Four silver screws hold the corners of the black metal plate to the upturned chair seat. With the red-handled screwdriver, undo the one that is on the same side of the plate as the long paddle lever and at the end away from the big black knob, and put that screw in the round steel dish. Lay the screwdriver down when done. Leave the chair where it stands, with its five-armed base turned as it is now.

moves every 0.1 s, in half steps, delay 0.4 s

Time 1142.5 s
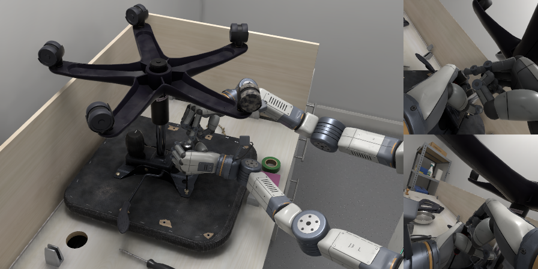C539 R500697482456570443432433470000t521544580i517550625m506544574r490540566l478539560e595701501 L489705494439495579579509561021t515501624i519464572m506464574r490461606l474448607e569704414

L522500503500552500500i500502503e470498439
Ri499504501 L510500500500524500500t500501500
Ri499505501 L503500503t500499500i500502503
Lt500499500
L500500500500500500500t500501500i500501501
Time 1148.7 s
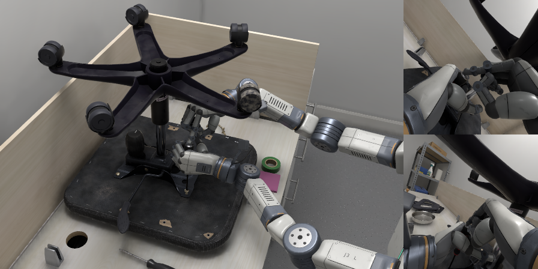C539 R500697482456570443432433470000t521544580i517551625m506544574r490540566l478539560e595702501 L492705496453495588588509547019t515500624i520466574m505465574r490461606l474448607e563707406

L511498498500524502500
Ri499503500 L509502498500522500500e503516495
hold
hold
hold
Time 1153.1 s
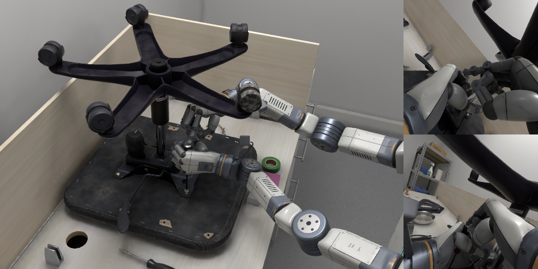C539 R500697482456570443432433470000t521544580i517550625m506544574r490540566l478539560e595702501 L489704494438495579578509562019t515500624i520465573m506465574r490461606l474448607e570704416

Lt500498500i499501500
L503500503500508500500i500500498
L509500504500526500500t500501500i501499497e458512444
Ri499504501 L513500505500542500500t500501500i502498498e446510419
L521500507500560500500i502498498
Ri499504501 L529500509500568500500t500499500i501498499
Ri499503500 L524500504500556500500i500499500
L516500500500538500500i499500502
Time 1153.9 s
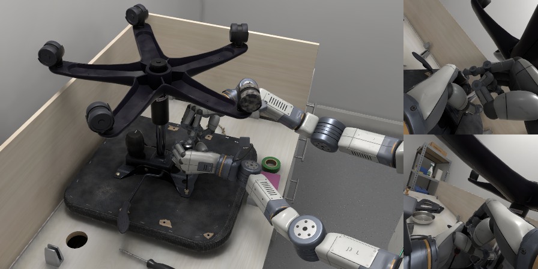C539 R500697482456570443432433470000t521544580i517550625m506544574r490540566l478539560e595702501 L491704495449494586585509551019t515500625i520466574m506465574r490461606l474448607e563706406

L512500501500528500500t500501500i498502503
L510500500500526502500t500501500i497502502
L508504500498520500500i497503501e501510494
Ri499505501 Li498503499e499502496
L500502500500502500500t500499500i500502497
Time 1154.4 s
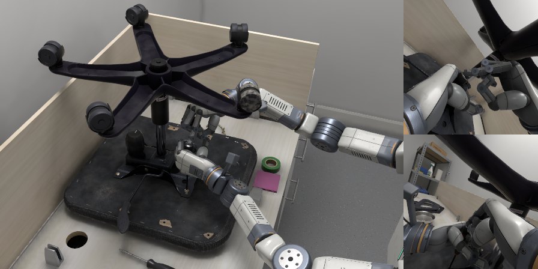C539 R500697482456570443432433470000t521544580i517550625m506544574r490540566l478539560e595702501 L498704497491494599599509509020t515499625i521464573m506465574r490461606l474448607e557707393

Ri499506501 Lt500499500i503500495
Lt500501500i503499497
Lt500501500i503497499
L500500500500500500500t500500499i501497500m500499495
Lt500499500
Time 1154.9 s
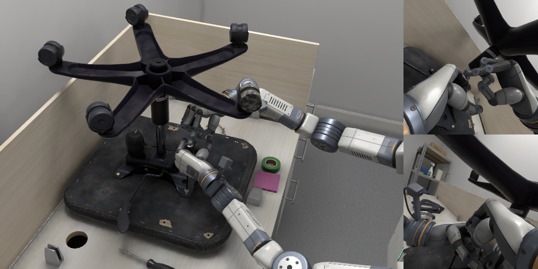C539 R500697482456570443432433470000t521544580i517549625m506544574r490540566l478539560e595702501 L500704497505495600599509495019t515500625i517468575m506465573r490461606l474448607e557709391

Ri499505501 Li500498499m500499495
Lm500499495
Lm500499495
Lt500501500m499499494
hold
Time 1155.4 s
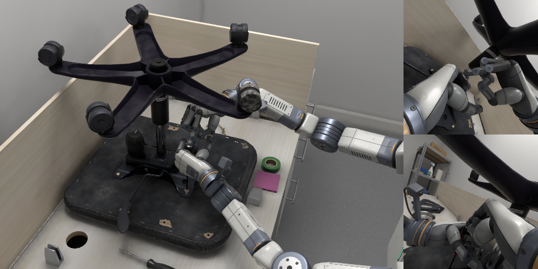C539 R500697482456570443432433470000t521544580i517550625m506544574r490540566l478539560e595702501 L500704497506495600599509495020t515500624i521465572m506464570r490461606l474448607e557709391

Lt500500499i500499500
Lt500499500i500498500m500498497
Lm501497498
Lt500501500m501497499
Li501498500m501496499
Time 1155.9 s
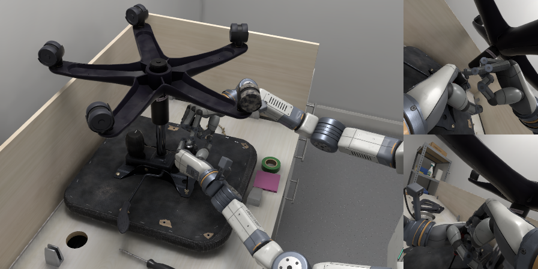C539 R500697482456570443432433470000t521544580i517551625m506544574r490540566l478539560e595702501 L500704497506495600599509495021t515501625i521463571m505465567r490461606l474448607e557709391

Ri499503500 Lt500500499
L498498501500496500500t500499500
L494498501500486500500i500498499m499498497
Ri499502500 L489500502500476500500t500500501m499499495
R500502500 L487502501500472502500t500501500m498499494
Ri500501500 L484500500500464502500t500500499m499499494
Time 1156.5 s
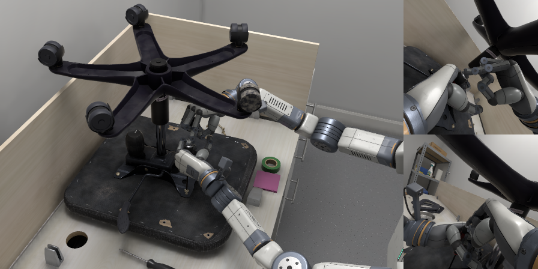C539 R500697482456570443432433470000t521544580i517551625m506544574r490540566l478539560e595702501 L500704497506495600599509495024t515501624i522460571m506463568r490461606l474448607e557709391

L474500498500442500500
L470502495499432498500
L477504492499440498500
L482504491498450500500
Ri499503500 L487502495500468500500
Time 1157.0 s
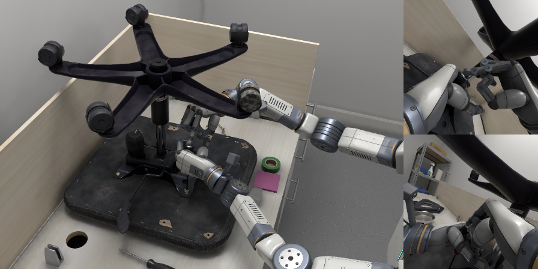C539 R500697482456570443432433470000t521544580i517550625m506544574r490540566l478539560e595702501 L496704497479494598597510522023t515500624i522459571m505464566r490461606l474448607e559706398

Ri499503500 L495502497500486500500
L499502498
Ri499503500
Ri499504500 Lt500499501i499503499m500500502
Li497505499m500501506
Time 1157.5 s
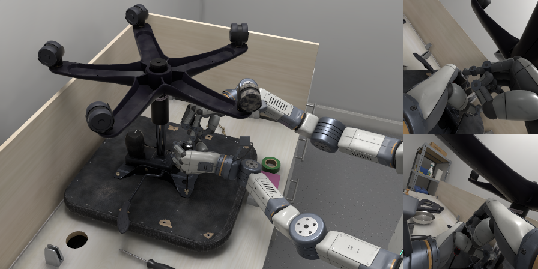C539 R500697482456570443432433470000t521544580i517549625m506544574r490540566l478539560e595702501 L489704495440495580579509560023t515500623i522459571m505464566r490461606l474448607e569704414

Lt500500501m500500507
Li497505498m500499507
Lt500503500i498505498m500501504
Ri499504501 Li500504500m500503501
Lt500501500i502501504m500503499
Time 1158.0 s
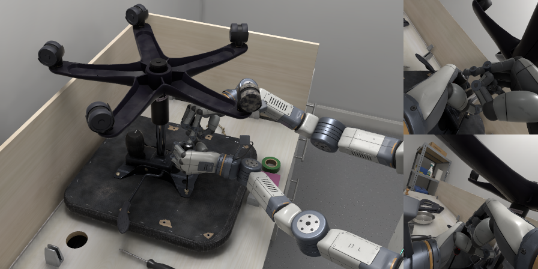C539 R500697482456570443432433470000t521544580i517550625m506544574r490540566l478539560e595702501 L489705494438495579578509562020t515499624i520462571m505465570r490461606l474448607e569704415

Ri499506501 Lt500498500i503499508m500502498
Ri499505501 Lt500498500i503498508
Li501497506
Lt500501499i500499499m500499500
Lt500501500i499500497m501498501
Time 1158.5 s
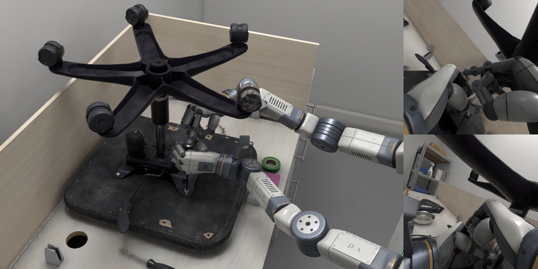C539 R500697482456570443432433470000t521544580i517550625m506544574r490540566l478539560e595702501 L489705494439495579578509561018t515501625i520467573m505468574r490461606l474448607e569704415

Lt500500499i499501496
Lt500499500
L503500503500512500500t500499500m500499500
Ri499504500 L511500507500530500500m500499500
L517500506500548500500
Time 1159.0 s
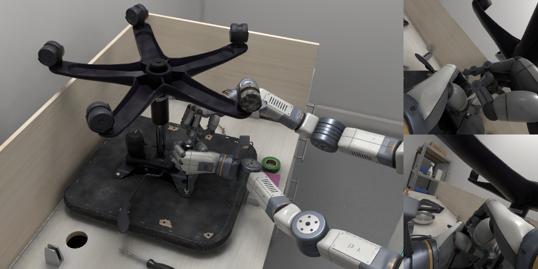C539 R500697482456570443432433470000t521544580i517551625m506544574r490540566l478539560e595702501 L489705494439495579578509561019t515501624i520466575m506466574r490461606l474448607e569704415

L525498508501566502500e451506408
Ri499503500 L527498507501566502500i499500499
L520502501498548500500
L515502499498532500500
L510500500500526500500
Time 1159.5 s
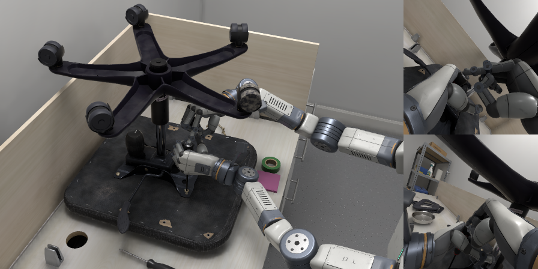C539 R500697482456570443432433470000t521544580i517551625m506544574r490540566l478539560e595702501 L493704496462495592592509538018t515499624i520466574m506465574r490461606l474448607e562707404

L510500500500526500500
L506502499500518500500i501499500e501508496
L500504498i501499501
L498500500500500500500i502499501
Li501500501
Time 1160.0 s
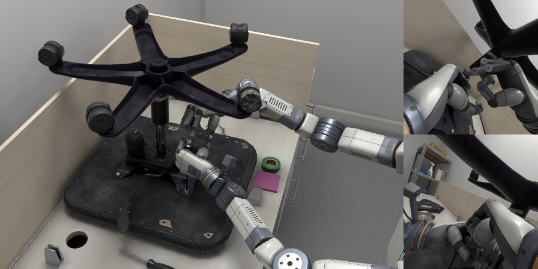C539 R500697482456570443432433470000t521544580i517550625m506544574r490540566l478539560e595702501 L500704497500495600600510501019t515499624i519466574m506465574r490461606l474448607e556707392

Li500501500
L500500500i499500498m500499497
Ri499503500 Li499499495m500499494
Li499499496
Li499499496m500499496
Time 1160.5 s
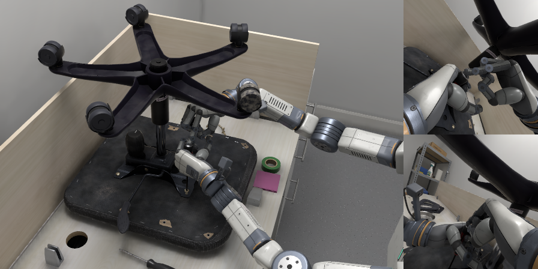C539 R500697482456570443432433470000t521544580i517551625m506544574r490540566l478539560e595702501 L500705497505495600599509495019t515500624i521465575m506465574r490461606l474448607e557708391

Li499498496m500498497
Lm500498497
Li500498497m499498497
Li502498498m499498497
Ri499502500 Li502497498m499497497
Li503497499m500497498
Li502497499m500497499
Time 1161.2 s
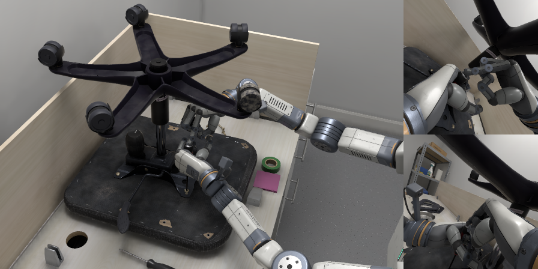C539 R500697482456570443432433470000t521544580i517551625m506544574r490540566l478539560e595702501 L500704497505495600599509495022t515499624i520462566m505462565r490461606l474448607e557708391

Li501497499m501496499
Lt500501500i499497498
Li498498497
Lt500501500i498498496m500497498
Ri500501500 L496498499500494500500t500499500i498499495m500498497
L492498500500482500500t500499500i498499495m499498497e501496504
L489500502500474500500e502494511
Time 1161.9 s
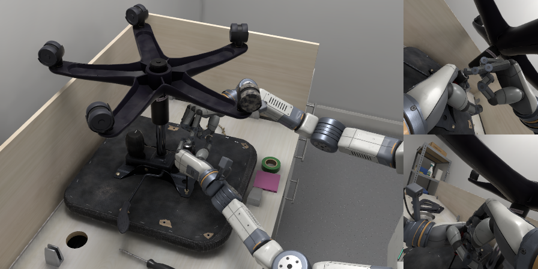C539 R500697482456570443432433470000t521544580i517551625m506544574r490540566l478539560e595702501 L500705497505495600599509496025t515500624i521459566m506460565r490461606l474448607e557708391

L489500502500470500500e504494517
L482500500500454502500e513494538
L472502495500436502500e529494569
L473502493500436500500
Ri499502500 L479502493500446500500
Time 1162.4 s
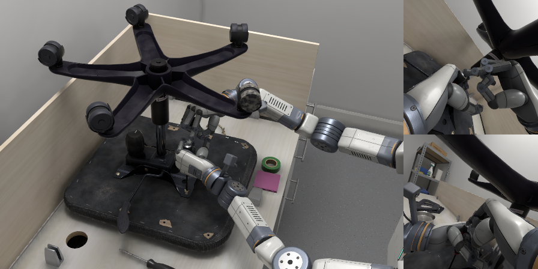C539 R500697482456570443432433470000t521544580i517550625m506544574r490540566l478539560e595702501 L498704497491495599599509510024t515499624i519460563m505461564r490461606l474448607e557707393

L483502492500458500500
L493502496500478502500
Ri499503500
L499502498
Ri499504501 L498502500500500500500
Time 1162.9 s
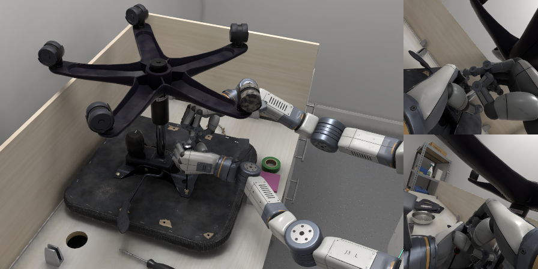C539 R500697482456570443432433470000t521544580i517549625m506544574r490540566l478539560e595702501 L490704495441495581580509559024t515499624i519460563m505461564r490461606l474448607e568704413

hold
hold
L500502500i500502503m500501506
Ri499503500 Lm500500507
Lt500502500i500502504m501500507
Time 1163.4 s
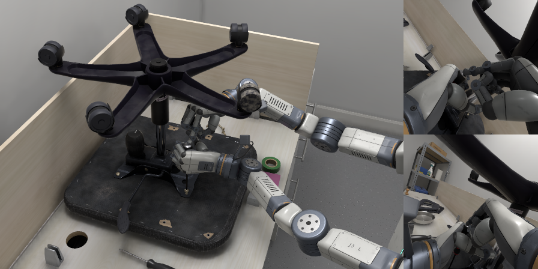C539 R500697482456570443432433470000t521544580i517550625m506544574r490540566l478539560e595702501 L489704494438495579578509562024t515500624i519460563m505461564r490461606l474448607e570704415

Li500502504m501499508
Lt500499500m501500505
Lt500499500i500502502m500502503
R498502500 Li499503501m499504500
Ri499504501 Lt500502500i499503500m499504499
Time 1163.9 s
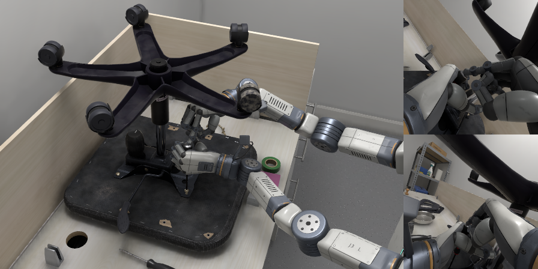C539 R500697482456570443432433470000t521544580i517550625m506544574r490540566l478539560e595702501 L489705494439495579578509562023t515501624i519462567m505462571r490461606l474448607e569704415

R499502498 Li498504500
Lt500499500i499503501
Li499502502
Li500501505
Ri499503500 L502500500500502500500t500501500i501499507
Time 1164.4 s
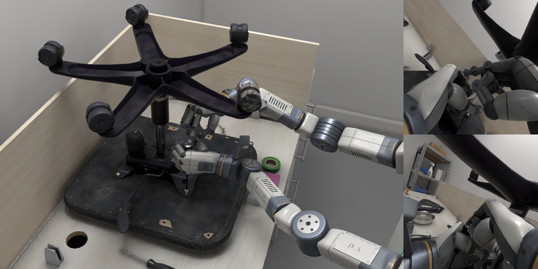C539 R500697482456570443432433470000t521544580i517550625m506544574r490540566l478539560e595701501 L489705494439495579578509561020t515501624i518467570m505466574r490461606l474448607e569704415

L505500503500518500500t500501500i501498507
L511500505500536500500i502497504
Ri499504501 L519498507500554500500t500499500i501498499e447512413
L527498509502568500500i501499496e454502409
R500504500 L524500504500558500500i500500496e469498435
R500502500i499502500 L512502501500530500500i500501494e487498470
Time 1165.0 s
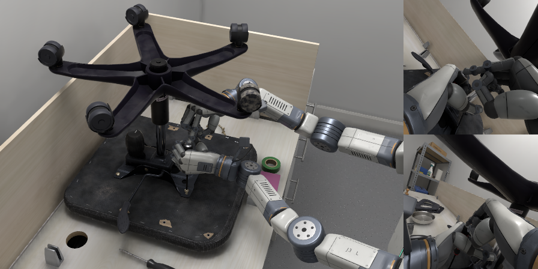C539 R500697482456570443432433470000t521544580i517550625m506544574r490540566l478539560e595701501 L490705495446495584584509554018t515500624i518468579m505466574r490461606l474448607e567705412

Li500501494e498500493
L501500502i500501494
L500500500i500501497
Ri499504501 Li500501501
Ri499505501 L500500500500500500500i500500506
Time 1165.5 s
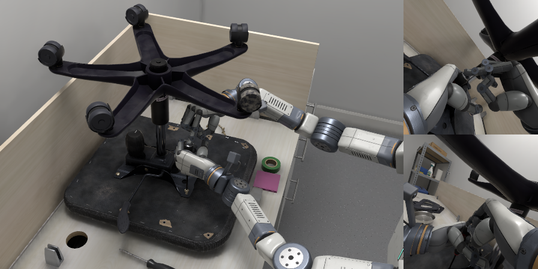C539 R500697482456570443432433470000t521544580i517550625m506544574r490540566l478539560e595702501 L497704497485494599598509515018t515499625i519466573m505466574r490461606l474448607e557706394

L502500500500506500500i500498508
Ri499505501 L506500499500516500500i500498508
Ri499505501 L508500500500522500500i500497506
Ri499505501 L510500500500526502500i500499501
L508504500498522500500i499500495e504514493
Ri499505501 Li499502492e499502498
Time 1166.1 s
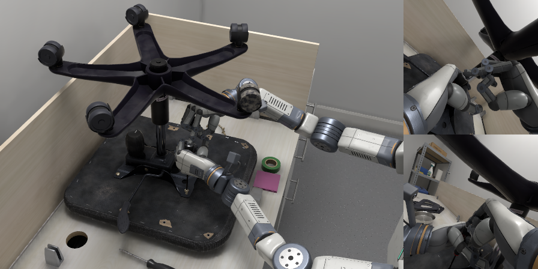C539 R500697482456570443432433470000t521544580i517549625m506544574r490540566l478539560e595702501 L497704497487494599599509513017t515499625i519467575m505466574r490461606l474448607e557706394

L500502498500502500500i500502492
Li501502493
Li502502495
Li501502499
Li501502504
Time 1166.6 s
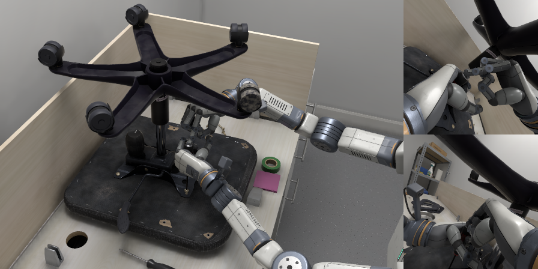C539 R500697482456570443432433470000t521544580i517550625m506544574r490540566l478539560e595702501 L500704497505495600599509495018t515499625i518466574m505466574r490461606l474448607e557709391

Li500496501m501499495
Li500495502
Li499495502
Li499495501m500498496
Li499497498m499498496
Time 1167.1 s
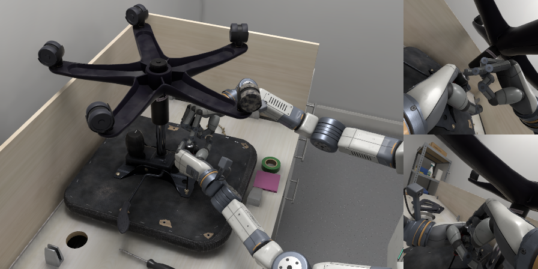C539 R500697482457570443432433470000t521544580i517550625m506544574r490540566l478539560e595702501 L500705497505495600599509495017t515500624i520468572m505466573r490461606l474448607e557709391

Li500499496m499498496
Ri499503500 Li501500494m499498496
Ri500502500 Lt500501500i502501493
Ri500501500 Li503501493m500498496
Lt500501500i503500493
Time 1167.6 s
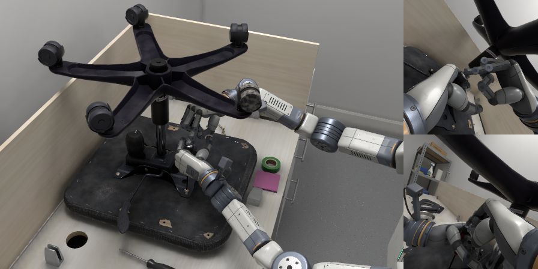C539 R500697482456570443432433470000t521544580i517551625m506544574r490540566l478539560e595702501 L500705497505495600599509495022t515500624i519461572m505464568r490461606l474448607e557709391

L500500500i502500494m501498497
Ri499502500 Lt500499500i500499496m501497498
Ri499502500
hold
hold
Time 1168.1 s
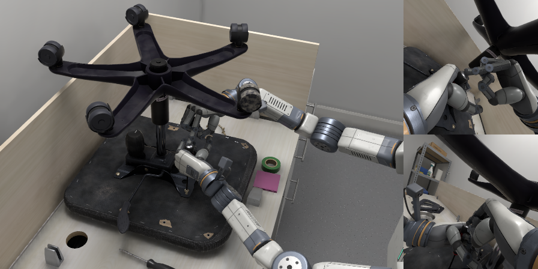C539 R500697482456570443432433470000t521544580i517550625m506544574r490540566l478539560e595702501 L500705497505495600599509495022t515501625i522463566m505464566r490461606l474448607e557709391

L502498500
hold
hold
hold
L496496501502490500500
Ri499504500 L489496502502478500500
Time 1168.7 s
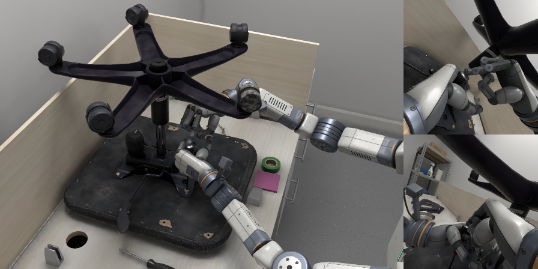C539 R500697482456570443432433470000t521544580i517549625m506544574r490540566l478539560e595702501 L500705497505495600599509495021t515500625i521463566m506463566r490461606l474448607e557709391

L487498501498472500500
L485500501498464500500
R500502500 L478500499498446500500
L472500497498434500500
Ri499504500 L475500494498436500500
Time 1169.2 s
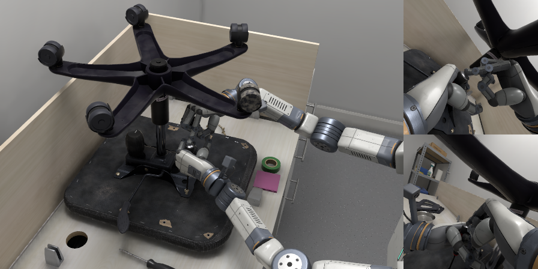C539 R500696482456570443432433470000t521544580i517550625m506544574r490540566l478539560e595702501 L499704497496494600599509505021t515500625i521463566m506463566r490461606l474448607e557708392

L481500493498448500500
L487500495500464500500
L494498499500482500500
hold
hold
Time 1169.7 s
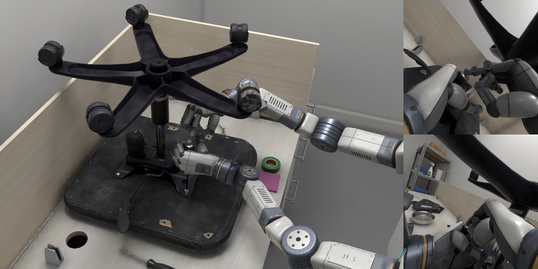C539 R500697482456570443432433470000t521544580i517550625m506544574r490540566l478539560e595702501 L490705495445495583583509555021t515500625i521464565m506463566r490461606l474448607e566705410

hold
Lt500502500i500502503m500501506
Lt500501500m500500507
Lt500500499i500501504m500499508
L500500500t500499500i500501504m500501505
Li500502503m500503502
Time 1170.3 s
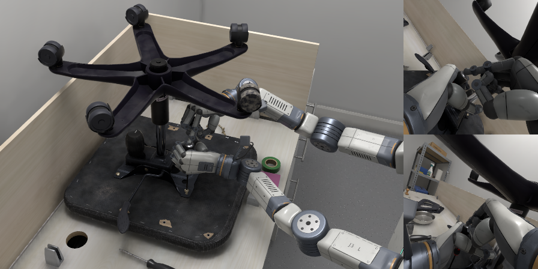C539 R500696482456570443432433470000t521544580i517550625m506544574r490540566l478539560e595702501 L489704494439494579578509562021t515500625i521464565m506463566r490461606l474448607e570704415

Li500502503m500503499
L500502500t500501500i499501503
Lt500500499i499499502m500500499
Ri499505501 Lt500499500
Lt500499500
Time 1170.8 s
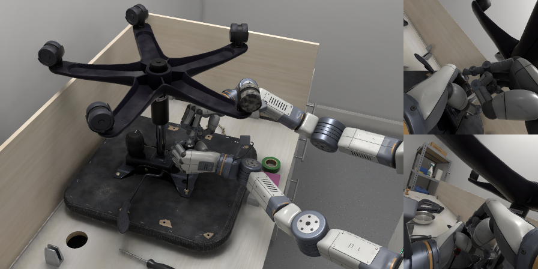C539 R500697482456570443432433470000t521544580i517550625m506544574r490540566l478539560e595702501 L489704494439494579578510561019t515500624i521467572m506465575r490461606l474448607e569704415

hold
hold
R498502500
hold
R500502500
L500502500
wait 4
Ri499504500 L505500503500518500500
L513500507500540500500
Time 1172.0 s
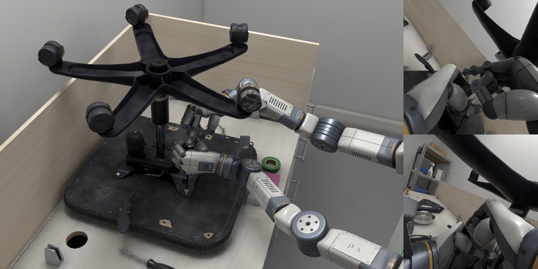C539 R500697482456570443432433470000t521544580i517551625m506544574r490540566l478539560e595702501 L489704494439495579578509561018t515500624i520466574m506466574r490461606l474448607e569704415

L519500507500558500500e443512404
Ri499503500 L527498507500568500500e452500410
L526500504500560500500e469498433
L518500500500542500500
L513500499500530500500
L511498498500526502500
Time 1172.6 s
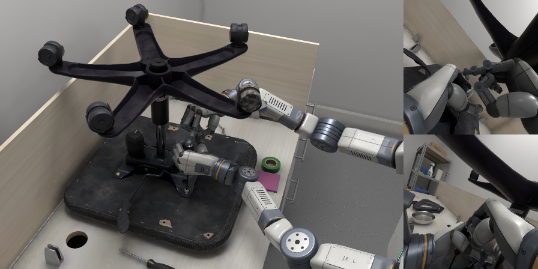C539 R500697482456570443432433470000t521544580i517551625m506544574r490540566l478539560e595702501 L493705496461495592591509539018t515499624i520466574m506466574r490461606l474448607e561707402

Ri499502500 L508500500500524500500e504512491
L502504499498514500500
hold
hold
Ri499503500
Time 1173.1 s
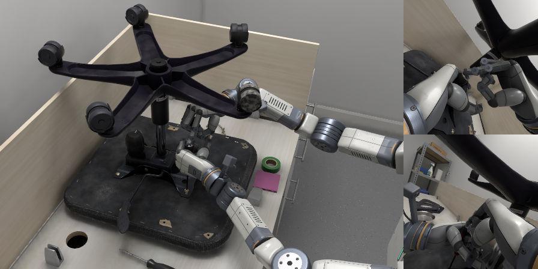C539 R500697482456570443432433470000t521544580i517551625m506544574r490540566l478539560e595702501 L500704497499494600600510501018t515499624i520466574m506466574r490461606l474448607e556708392

Li500498497m500499495
hold
Li500498497m499499495
Li500498497m499499495
Li500498497m499499495
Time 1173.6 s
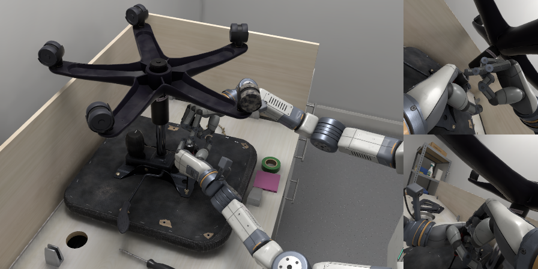C539 R500697482456570443432433470000t521544580i517550625m506544574r490540566l478539560e595702501 L500705497505495600599509495018t515499624i520466574m506465574r490461606l474448607e557709391

Li500498497m499499495
Lt500501500i500498497m500498496
Li500498497m501497498
Li500498497m501496500
Lm501495502
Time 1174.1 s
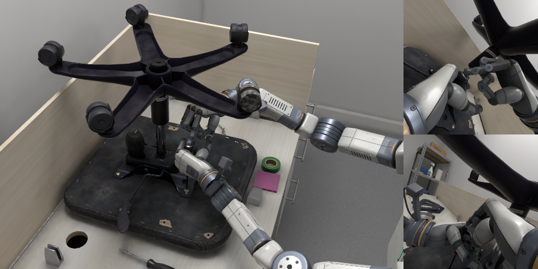C539 R500697482456570443432433470000t521544580i517551625m506544574r490540566l478539560e595702501 L500705497505495600599509495021t515500624i520463568m505464566r490461606l474448607e557709391

Lt500499500i500498497m501495502
Lt500501500m501495502
Li500498498
Ri500501500 L500498500502498500500t500499500i500498498m499497499
L496498501502488500500
L493498502500478500500
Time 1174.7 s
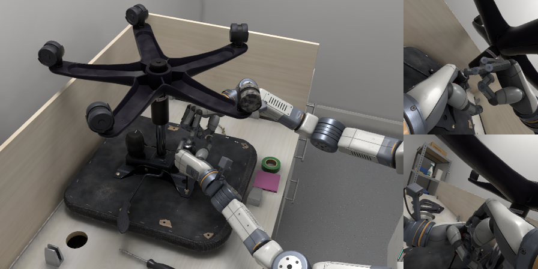C539 R500697482456570443432433470000t521544580i517551625m506544574r490540566l478539560e595702501 L500705497505495600599509495025t515500624i520460565m506461566r490461606l474448607e557709391

L489500502500474500500
L485500501500466500500
L476500498500446500500
L472500495500434500500
L477500494498440500500
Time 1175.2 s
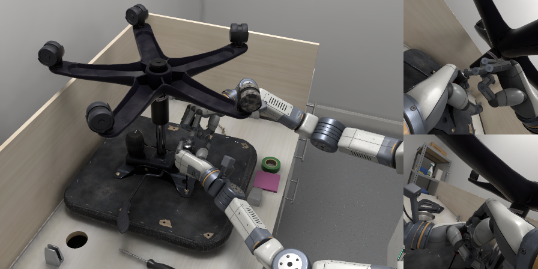C539 R500697482456570443432433470000t521544580i517550625m506544574r490540566l478539560e595702501 L499704497496494600599509504025t515499624i520459565m506460567r490461606l474448607e556707392

Ri499502500 L481502493498450500500
Ri499503500 L487500495500464500500
L497500497
hold
hold
